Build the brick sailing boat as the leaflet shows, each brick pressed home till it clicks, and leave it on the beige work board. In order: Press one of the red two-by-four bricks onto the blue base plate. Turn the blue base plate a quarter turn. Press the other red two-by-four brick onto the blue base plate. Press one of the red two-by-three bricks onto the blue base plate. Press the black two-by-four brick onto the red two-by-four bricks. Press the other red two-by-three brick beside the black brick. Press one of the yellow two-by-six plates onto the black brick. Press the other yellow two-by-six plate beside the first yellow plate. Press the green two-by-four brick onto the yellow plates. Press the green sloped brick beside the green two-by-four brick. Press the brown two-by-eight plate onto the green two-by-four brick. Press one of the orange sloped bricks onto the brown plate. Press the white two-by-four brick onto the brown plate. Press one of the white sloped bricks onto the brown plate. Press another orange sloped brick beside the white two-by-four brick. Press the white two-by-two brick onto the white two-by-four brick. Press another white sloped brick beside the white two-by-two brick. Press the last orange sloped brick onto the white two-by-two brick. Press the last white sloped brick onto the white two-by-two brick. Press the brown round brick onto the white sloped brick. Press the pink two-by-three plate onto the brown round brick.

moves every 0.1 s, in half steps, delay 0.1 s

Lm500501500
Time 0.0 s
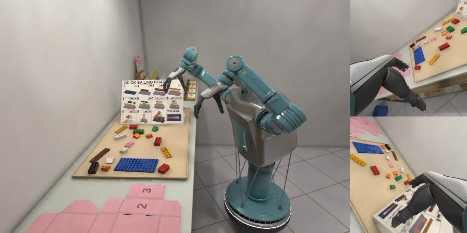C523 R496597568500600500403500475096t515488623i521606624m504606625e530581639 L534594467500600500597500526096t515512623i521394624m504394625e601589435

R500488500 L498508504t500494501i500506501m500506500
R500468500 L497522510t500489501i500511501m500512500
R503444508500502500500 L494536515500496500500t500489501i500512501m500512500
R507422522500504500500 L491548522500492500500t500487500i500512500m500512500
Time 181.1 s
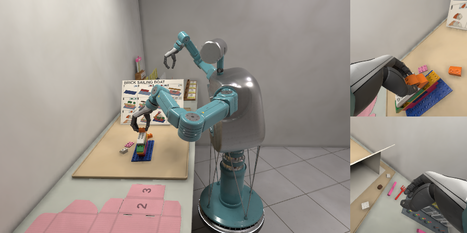C523 R487577651501600500402501521017t515531624i521563625m504562625e546576688 L452627502496600499600504498027t515474624i521433625m504433626e512595438

L500504500
hold
hold
L502518499t502481495i500512496m501508497
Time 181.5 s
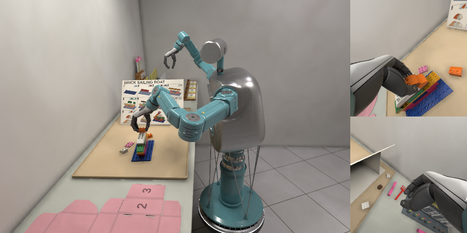C523 R487576651501600500402501521017t515531624i521563625m504562625e546576688 L452627502496600499600504498027t515475625i520433625m504433626e512595438

L504530499t503469489i500520493m501512496
L504528499t504460483i499525490m501515494
Lt504460482i499525490
L502512499m500515494
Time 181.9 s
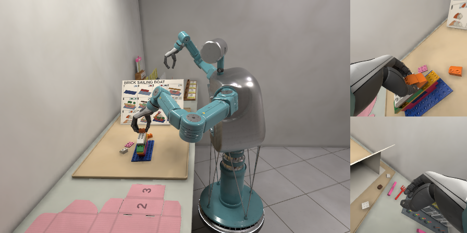C523 R487576651500600500402500521017t515531624i521563625m504562625e546576688 L452628502494600499600506498025t515473624i519433625m505433625e513596438

L499502498
L499496498
L500492500
L500492500
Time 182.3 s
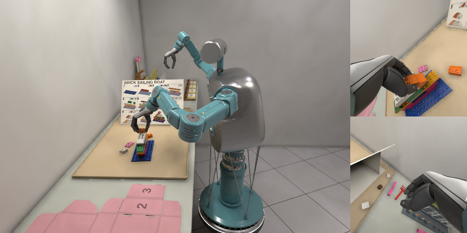C523 R487577651501600500402501521017t515531624i521563625m504562625e546576688 L452628502496600499600504498025t515473624i520433625m504433625e512596438

hold
hold
hold
R499518496500498500500t500493500i500506500m500507500 L500502500t502479493i500513496m500508497
R500538490497492500500t500488500i500512500m500512500 L500506500t499500500i500501500m500501500
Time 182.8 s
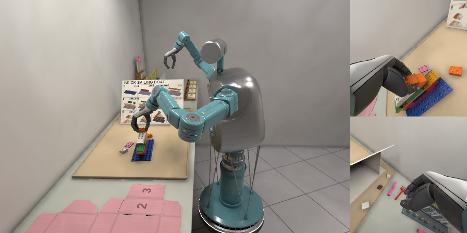C523 R487577651500600500402500521017t515531624i521563625m504563625e546576688 L452627502496600499600504498025t515473624i520433625m504433626e512596438

R499556486496482501500t500487500i500513500m500513500 Lt500501500i500499500m500499500
R498566481491472502500 L500498500t500501500i500498500m500498500
R497572480490466500500 L502482499t500501500i500498500m500498500
R498574481490466500500 L504464495500498500500t500502500i500498500m500497500
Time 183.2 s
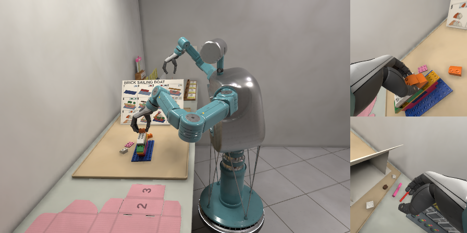C523 R486589647500600496400501505043t515518624i521576625m504576625e553584692 L452627502496600499600504498030t515476625i520431625m504431626e512595438

R498574481490466500500 L517448479t500507500i500493500m500494500
R497574480490466500500 L532440460500496497500t500506500i500494500
R497576480489466499500 L546440442500494497500t500503500i500497500m500497500
R497576480490466497500 L554446433500492497500
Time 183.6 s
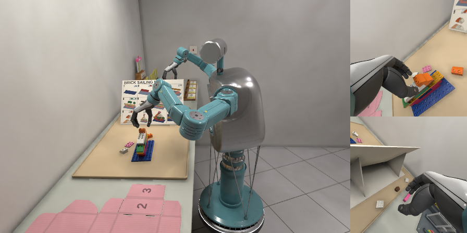C523 R486605643503599489402500480044t515517624i521577625m504576625e561589693 L457616496497600499600503501041t515481625i521425625m504425626e518591434

R497574480490466497500 L558452428502494496500
R496574478490466497500 L556460429501494494500
R496574478492466496500 L548482441499494496500i501501500
R495574481492466496500 L534502456
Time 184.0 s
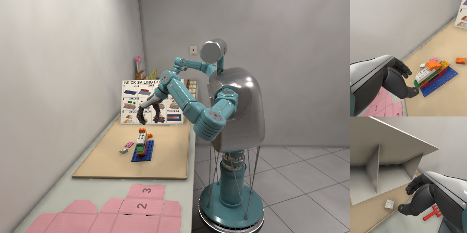C523 R485622638509598484411500455044t515517624i521577625m504577625e562592693 L469607481499600500600501506041t515481625i521425625m504425626e533589427

R495572481492468496500 L517508477
R495566481494470495500 L505504494
R496552485495478496500
R499538488496486498500
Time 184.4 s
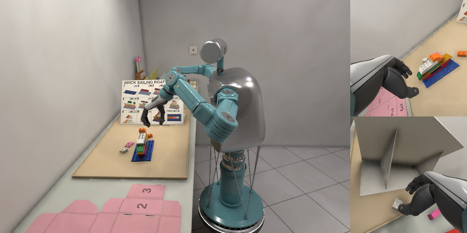C523 R485637633516597481423500436044t515517624i521577625m504577625e557595693 L472608477500600500600500506041t515481625i521426626m504425626e538589425

R501520494
R499506498500498500500
R500500500
hold
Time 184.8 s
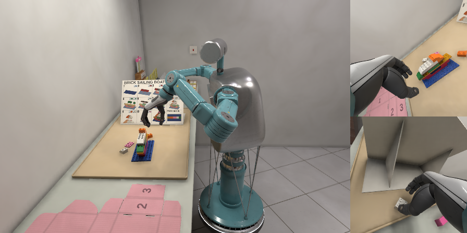C523 R484640632518597481426500432044t515517624i521577625m504577625e556595693 L472608477500600500600500507041t515481625i521426626m504425626e538589425

R501502502
R501520502
R500540500
R500542500
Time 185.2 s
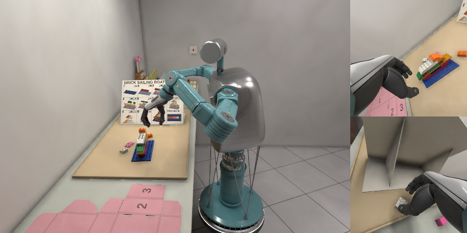C523 R485643633518597481426500432044t515517624i521577625m504577625e556596693 L472608477500600500600500507041t515481625i521426626m504425626e538589425

R500536500t500504500i500498500m500497500
R501528502t500506500i500496500m500495500
R503520500
R500510500t500504500i500496500m500495500
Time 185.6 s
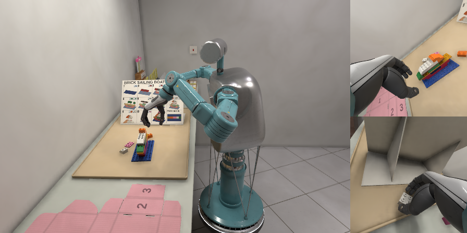C523 R485650633518597481426500432037t515521624i521574625m504573625e556597693 L472608477500600500600500507041t515481625i521426626m504425626e538589425

R500504500t500504500i500496500m500495500
Ri500496500m500495500
Rt500504500i500496500m500495500
R500502500502500499500t500499500i500496500m499500500
